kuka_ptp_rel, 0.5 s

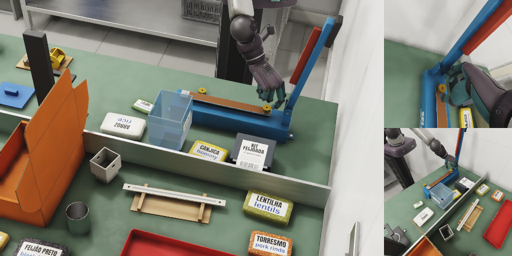R joints 28 48 29 91 25 24 -78, 619 27 953, 1 1 -100, 71 71 2, 40, tips 15 19 124, 24 74 125, 6 74 126, -10 40 66, -21 40 59. Torso joints 742. Base. Camera 1843 -239 2055, -70 2 -71, -1 100 4

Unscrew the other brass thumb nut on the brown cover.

PTP_REL {A1 0.19, A2 2.67, A3 0.41, A4 -0.34, A5 -0.22, A6 -1.87, A7 -1.30}
GRIP(31.1)
SET_thumb({thumb_x 0.4, thumb_y 5.3, thumb_z -0.6})
SET_index({index_x -0.5, index_y -2.1, index_z 0.0})
SET_middle({middle_x 0.0, middle_y -3.1, middle_z -1.0})
SET_ring({ring_x 0.0, ring_y 0.0, ring_z -1.0})
